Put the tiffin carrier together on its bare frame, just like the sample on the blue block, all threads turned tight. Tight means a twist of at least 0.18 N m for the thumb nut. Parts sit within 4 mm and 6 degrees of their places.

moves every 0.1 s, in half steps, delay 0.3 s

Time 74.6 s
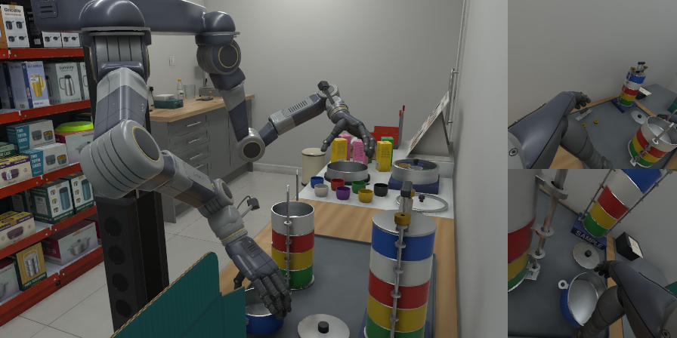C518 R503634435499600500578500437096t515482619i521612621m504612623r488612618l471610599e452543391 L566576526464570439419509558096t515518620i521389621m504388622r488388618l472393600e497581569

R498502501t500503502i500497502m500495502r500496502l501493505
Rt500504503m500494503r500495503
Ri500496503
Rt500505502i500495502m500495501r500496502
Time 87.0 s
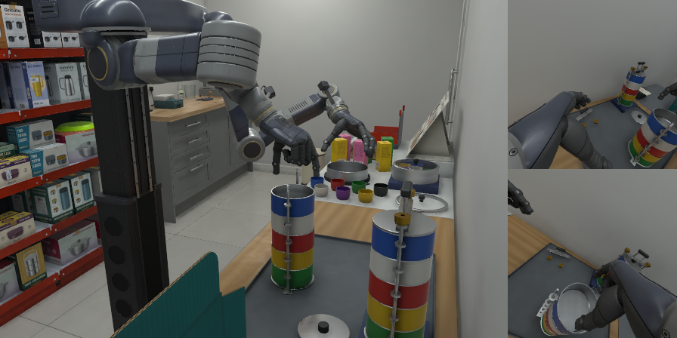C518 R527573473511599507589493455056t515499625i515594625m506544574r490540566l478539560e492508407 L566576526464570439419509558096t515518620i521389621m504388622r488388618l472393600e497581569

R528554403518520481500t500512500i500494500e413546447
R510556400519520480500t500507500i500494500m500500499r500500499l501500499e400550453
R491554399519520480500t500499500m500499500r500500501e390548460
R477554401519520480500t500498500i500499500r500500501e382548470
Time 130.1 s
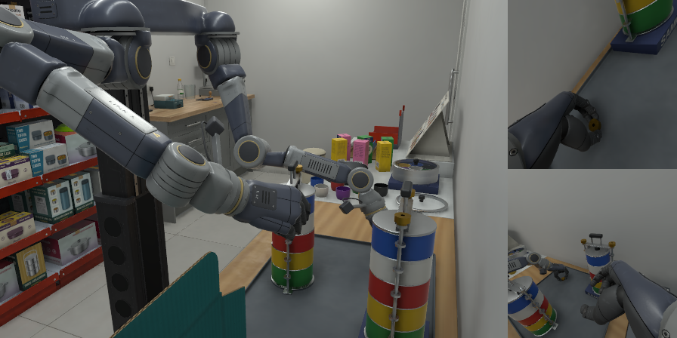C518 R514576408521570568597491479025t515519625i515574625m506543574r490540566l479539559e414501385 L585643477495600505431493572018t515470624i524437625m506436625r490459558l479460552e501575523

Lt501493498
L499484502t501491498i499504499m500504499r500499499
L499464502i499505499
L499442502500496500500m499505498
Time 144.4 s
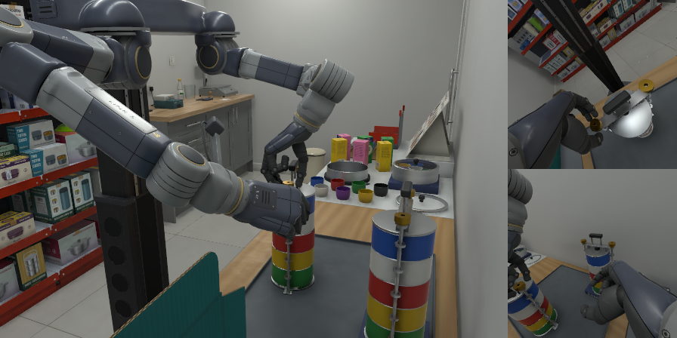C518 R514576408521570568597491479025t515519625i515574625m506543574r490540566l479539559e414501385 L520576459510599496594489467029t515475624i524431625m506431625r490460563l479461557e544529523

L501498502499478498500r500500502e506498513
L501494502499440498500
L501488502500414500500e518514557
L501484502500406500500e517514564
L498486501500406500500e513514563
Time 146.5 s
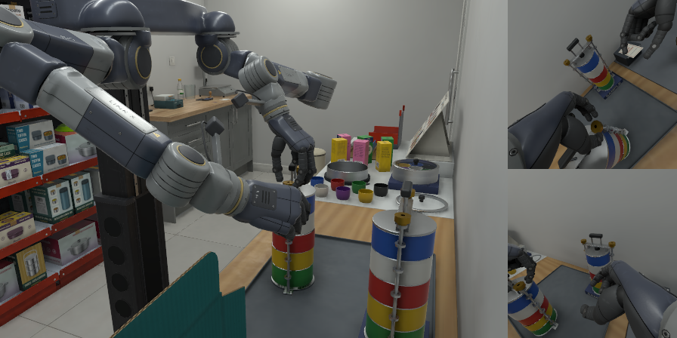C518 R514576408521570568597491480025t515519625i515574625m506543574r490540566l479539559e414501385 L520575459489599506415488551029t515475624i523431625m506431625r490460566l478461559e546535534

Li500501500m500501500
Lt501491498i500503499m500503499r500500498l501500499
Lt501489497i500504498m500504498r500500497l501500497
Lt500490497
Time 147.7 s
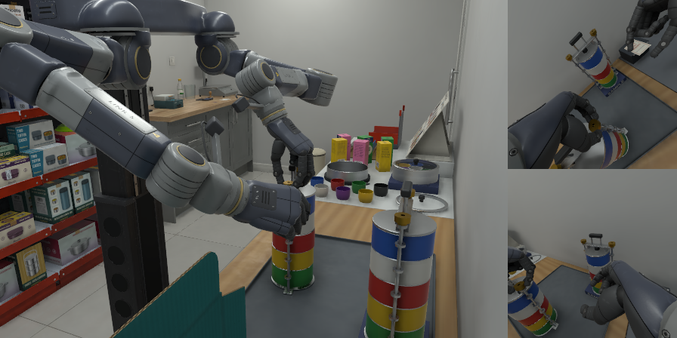C518 R514576408521570568597491479025t515519625i515574625m506543574r490540566l479539559e414501385 L520576459490599508420488559019t516470624i523437625m506436624r490460560l479460555e547532536

L499498502499596502500t499486496m500505498
L501498502501594502500t498487496i499506498r499499499
L499500502500592500500t498488496l500500499
L499500502498592501500t498489497i499505499m500504499r499499499
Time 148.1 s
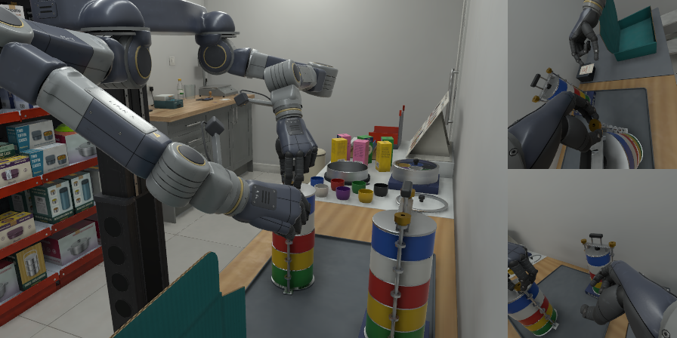C518 R514576409521570568597491479025t515519625i515574625m506543574r490540566l479539559e414501385 L520576459499599512487488598018t517470624i524437625m506437625r490459558l479459552e550527550

L499500502501598502500t498490497r500498499e495506458
L497500503501604502500
L499500502501608502500m500504498
L497500505502608499500e486486417
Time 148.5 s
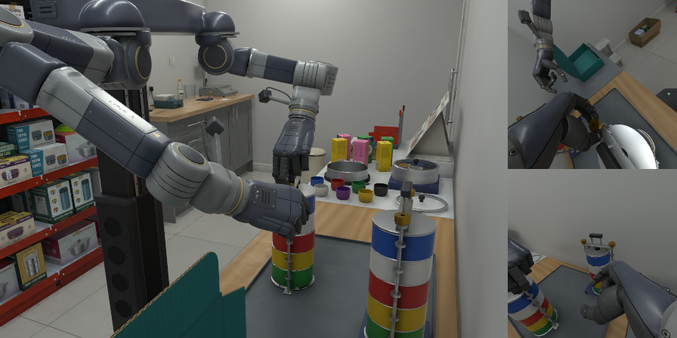C518 R514576408521570568597491479025t515519625i515574625m506543574r490540566l479539559e414501385 L520576459507599510554488583018t517470624i524437625m506437625r490458557l478458551e550528549

L497500505502608499500t498491497e484468417
L499500504502604499500t498493498i499504499m500503499
L499498502500570500500t499497500i500502500m500501500e483480445
L497498503501528502500t500501500i500499500m500499500
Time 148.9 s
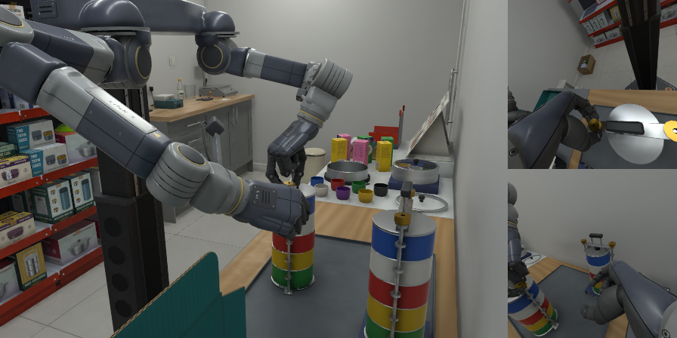C518 R514576408521570568597491480025t515519625i515574625m506543574r490540566l479539559e414501385 L520576459512599502598488518018t517469624i524437625m506436625r490457556l478458551e548527535

Lt500502500i500498500m500498500
Lt500503500i500497500m500497500
Lt500503500i500497500m500496500
Li500497500m500497500
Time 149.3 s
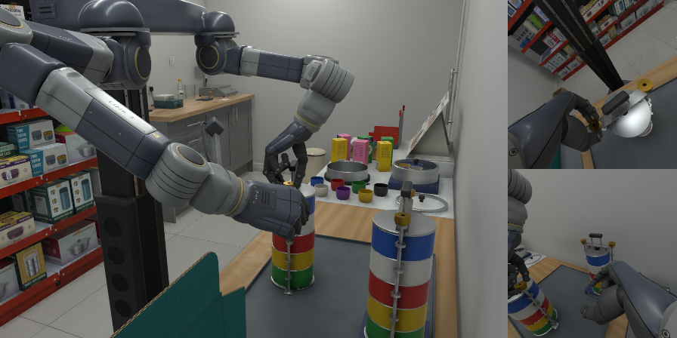C518 R514576408521570568597491480025t515519625i515574625m506543574r490540566l479539559e414501385 L520576458511599496594488467020t516470624i524436626m506435625r490457556l478458551e546522524

Lt500502500m500499500r500501502l500501501
Lt499502500i500498500r500502504l500501503
Lr500503505l501502506
Lm500499500r500501506
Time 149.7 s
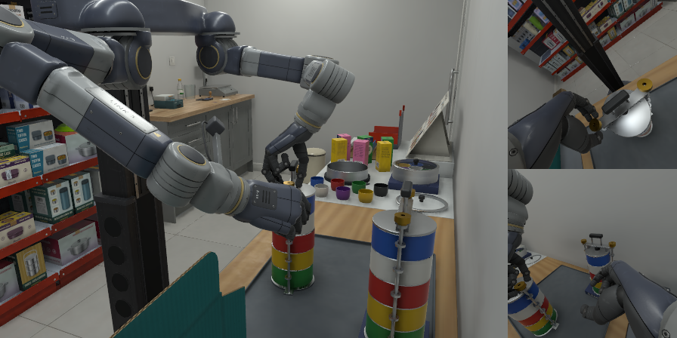C518 R514576408521570568597491480025t515519625i515574625m506543574r490540566l479539559e414501385 L520576458511599496594488467027t516473624i524432626m506431625r490457556l478458551e545522523

Ll500501503
Lr500499503l500500502
L499498502500498500500r500500502l500500502
L501496502499468498500r500500502
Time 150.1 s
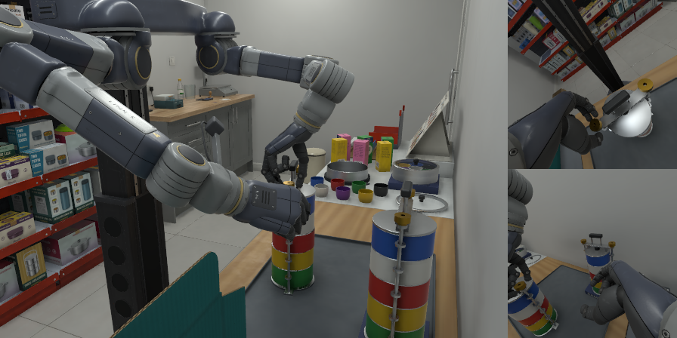C518 R514576408521570568597491479025t515519625i515574625m506543574r490540566l479539559e414501385 L520576458511599496594488467029t516475624i524431626m506431625r490460561l479461556e545522523

L501494502499428498500l500500502e517510547
L501488502500410500500r500501501
L501482502501406502500r500501501e518504568
L498486501500404500500e515498564
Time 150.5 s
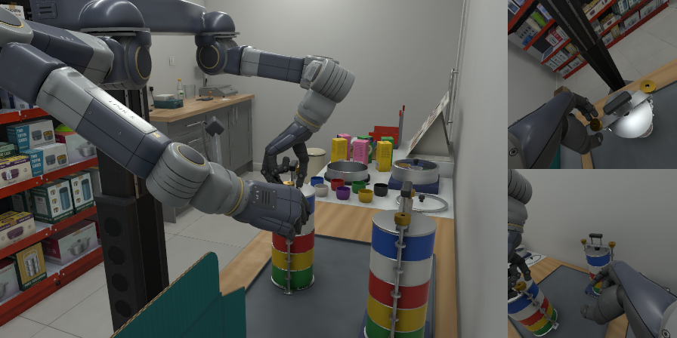C518 R514576408521570568597491480025t515519625i515574625m506543574r490540566l479539559e414501385 L520576458511599497595488471030t515475624i524431626m506431625r490459564l478461558e546523525

L497492497500404500500l501500500e512496559
L497498497498406501500e510488551
L498498499500406500500
L499498502500408500500
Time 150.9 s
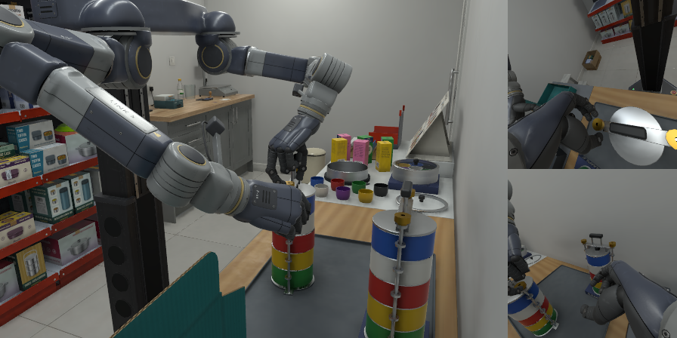C518 R514576409521570568597491480025t515519625i515574625m506543574r490540566l479539559e414501385 L521573458511599506588487546030t515475624i524431626m506431625r490460566l478461559e550524540

L499500504498410501500e503486518
L499498504498412501500
L501498502501412502500
L501500502500412500500
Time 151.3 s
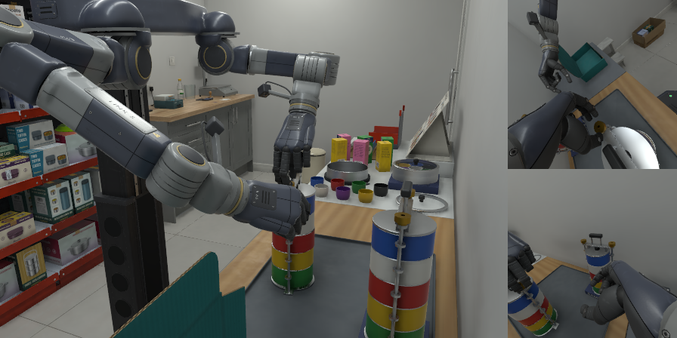C518 R514576408521570568597491479025t515519625i515574625m506543574r490540566l479539559e414501385 L520573457505599512536487592030t515475624i524431626m506430625r490460566l479461559e552520549

L500500506500408500500
L500504508500404500500
L500510506500404500500e485510431
L500514506500404500500e480514427
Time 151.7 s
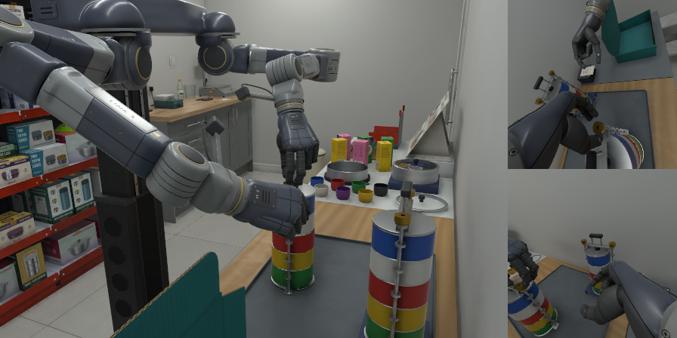C518 R514576409521570568597491480025t515519625i515574625m506543574r490540566l479539559e414501385 L520573458496599512470488595030t515475624i524431626m506430625r490460566l479461559e552518547

L499514504500404500500e476520428
L499508504502422499500t500496500i500506500m500504501
L499504504502462499500
L499500504500490500500t500496500i500506500m500504500
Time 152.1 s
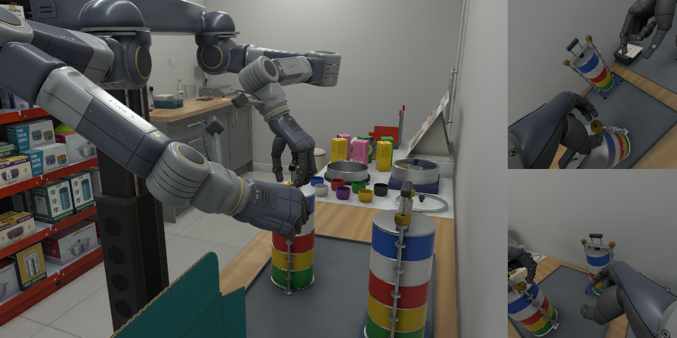C518 R514576408521570568597491480025t515519625i515574625m506543574r490540566l479539559e414501385 L520575458489599506415488551030t515475624i524431626m506430625r490460566l479461559e549520533

Lt500496500m500504500
Lt500496499i499503499m500503499
L499500502t500489497i499506498m500505498r500500498l500500498
Lt501484495i498508497m500507497r500500497
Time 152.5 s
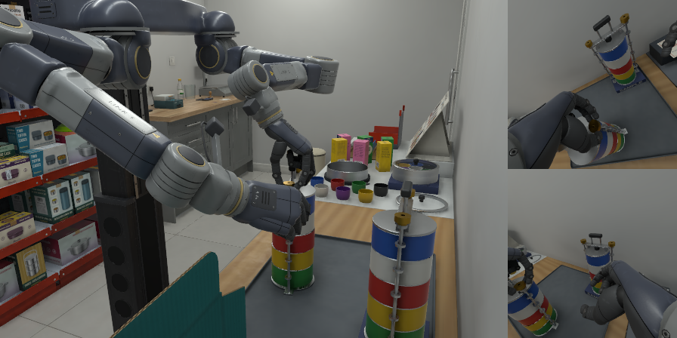C518 R514576408521570568597491479025t515519625i515574625m506543574r490540566l479539559e414501385 L520576458488599502402488517022t516473624i524436626m506434626r490460566l479461559e546523526

Lt501486496i499507498m500505498l501500497
L499498502500522500500i499508498m500506498r500500497
L499498502500564500500r500500497l501499498e518486545
L499498502500594500500t501488497l500500498e525480570
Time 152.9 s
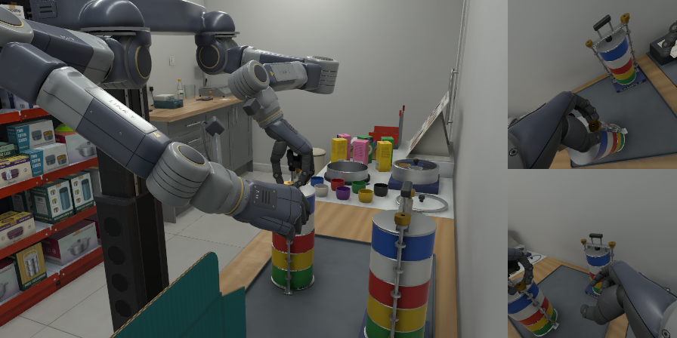C518 R514576408521570568597491480025t515519625i515574625m506543574r490540566l479539559e414501385 L520576458488599502402488518019t515471624i524437625m506437625r490460564l479461558e546523525

L499500502500604500500i499506498r500500497l500500498e524480581
L499500502498604501500t500489497m500504498l500500498
L499498502498600501500t499490498i499505499m500503499r500499497l500500498e511490570
L499498502500594500500t499491498l500499498e507478548
